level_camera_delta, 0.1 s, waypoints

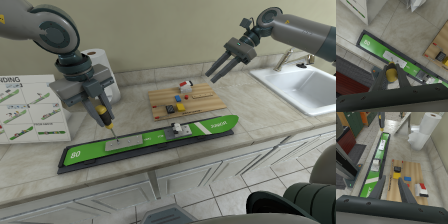R 195 295 504, -65 75 -15, -23 0 97, 44. L -212 321 275, 0 100 0, 59 0 81, 29. Base. Head -14 46. Camera 524, 0 72 69, 100 0 0

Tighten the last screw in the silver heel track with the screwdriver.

R499500500500500499500 L498501500500474500471 B500500500 E500499
